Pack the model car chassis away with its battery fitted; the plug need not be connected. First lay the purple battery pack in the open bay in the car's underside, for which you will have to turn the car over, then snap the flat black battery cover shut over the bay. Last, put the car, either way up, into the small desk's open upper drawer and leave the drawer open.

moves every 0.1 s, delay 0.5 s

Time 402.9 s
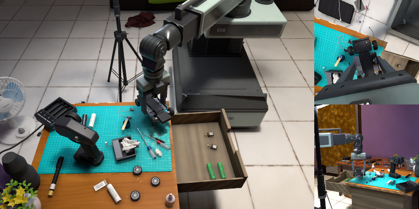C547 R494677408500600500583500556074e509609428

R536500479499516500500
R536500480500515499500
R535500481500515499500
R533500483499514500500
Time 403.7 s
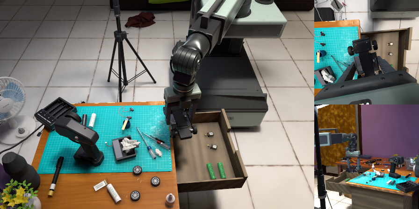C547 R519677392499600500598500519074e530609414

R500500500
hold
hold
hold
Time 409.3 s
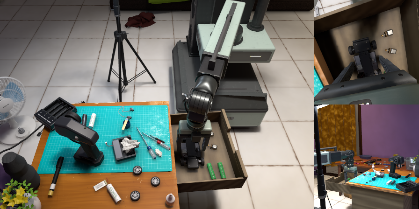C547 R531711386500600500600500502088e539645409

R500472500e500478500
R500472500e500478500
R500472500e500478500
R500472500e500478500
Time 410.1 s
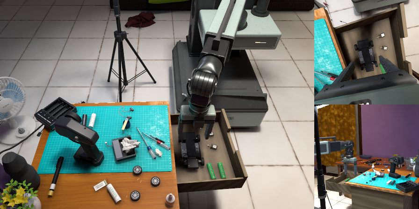C547 R531691386500600500600500502088e539625409

hold
hold
hold
hold
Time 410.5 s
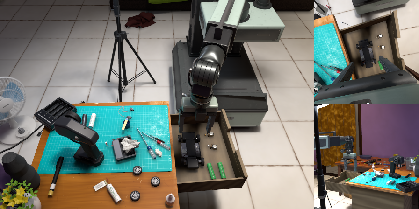C547 R531681386500600500600500502088e539615409

hold
hold
hold
hold
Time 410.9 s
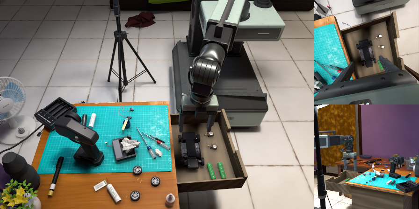C547 R531681386500600500600500502088e539614409

hold
hold
hold
hold
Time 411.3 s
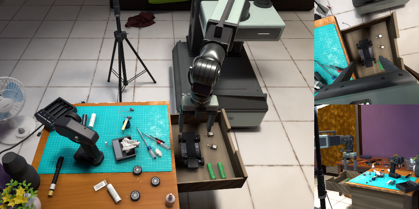C547 R531681386500600500600500502088e539614409

hold
hold
hold
hold
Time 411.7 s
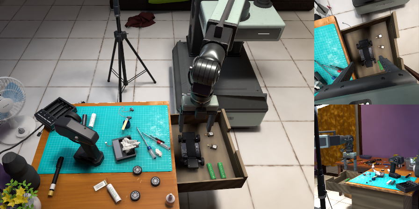C547 R531681386500600500600500502088e539614409

done
